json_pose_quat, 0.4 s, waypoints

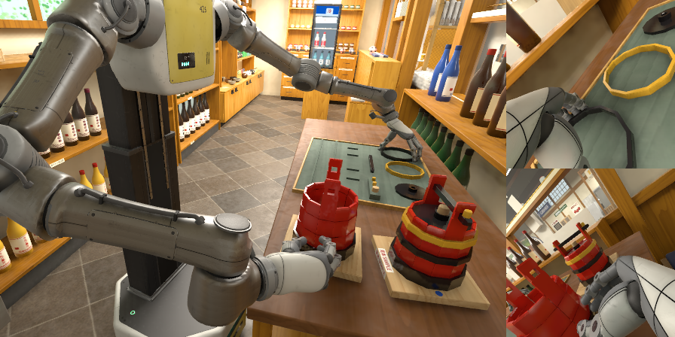R 568 -269 895, -11 95 -31, 99 12 0, 21, tips 16 32 134, 26 69 136, 7 69 136, -11 43 71. L 730 555 814, 3 0 -100, -93 36 -3, 104, tips 7 27 126, 25 -122 129, 6 -124 129, -11 -122 126. Base. Camera 642 -735 1267, -36 83 -43, 91 42 4
{"right": {"position": [0.568, -0.269, 0.895], "rotation": [0.439, -0.536, -0.605, -0.392], "gripper": 0.021, "thumb": [0.016, 0.032, 0.134], "index": [0.026, 0.069, 0.136], "middle": [0.007, 0.069, 0.136], "ring": [-0.011, 0.043, 0.071]}, "left": {"position": [0.730, 0.555, 0.814], "rotation": [0.013, -0.564, 0.826, -0.010], "gripper": 0.104, "thumb": [0.007, 0.027, 0.126], "index": [0.025, -0.122, 0.129], "middle": [0.006, -0.124, 0.129], "ring": [-0.011, -0.122, 0.126]}, "base": [0.000, 0.000, 0.000]}

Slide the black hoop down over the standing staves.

{"right": {"position": [0.569, -0.269, 0.895], "rotation": [0.439, -0.537, -0.605, -0.392], "thumb": [0.015, 0.032, 0.134], "ring": [-0.011, 0.043, 0.072]}, "left": {"position": [0.730, 0.555, 0.813], "rotation": [0.010, -0.563, 0.826, -0.010], "thumb": [0.006, 0.004, 0.134], "index": [0.024, -0.111, 0.133], "middle": [0.006, -0.117, 0.130], "ring": [-0.011, -0.118, 0.127]}}
